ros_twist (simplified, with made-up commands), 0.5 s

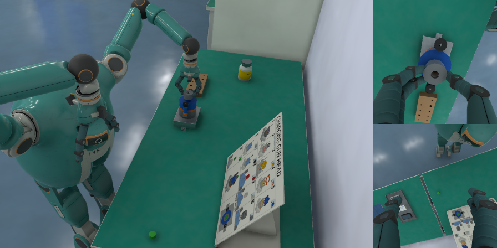R 322 -187 395, 0 0 -100, 0 100 0, 126, tips 0 -75 146, 12 74 147, -12 74 147. L 276 467 158, -2 0 -100, -91 -42 1, 34, tips 0 27 145, 12 -26 147, -12 -23 146. Base. Camera 867 -711 1067, -35 69 -64, 88 47 3

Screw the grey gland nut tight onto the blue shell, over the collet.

right_twist: {linear: {x: 0.000, y: 0.000, z: 0.000}, angular: {x: 0.00, y: 0.00, z: 0.00}}
right_gripper: {position: 0.126}
right_thumb: {thumb_x: 0.000, thumb_y: 0.000, thumb_z: 0.000}
right_index: {index_x: 0.000, index_y: 0.000, index_z: 0.000}
right_middle: {middle_x: 0.000, middle_y: 0.000, middle_z: 0.000}
left_twist: {linear: {x: -0.001, y: 0.002, z: 0.000}, angular: {x: 0.00, y: 0.00, z: -0.03}}
left_gripper: {position: 0.041}
left_thumb: {thumb_x: 0.000, thumb_y: 0.068, thumb_z: 0.025}
left_index: {index_x: 0.000, index_y: -0.056, index_z: 0.017}
left_middle: {middle_x: 0.000, middle_y: -0.047, middle_z: 0.015}
cmd_vel: {linear: {x: 0.000, y: 0.000}, angular: {z: 0.000}}
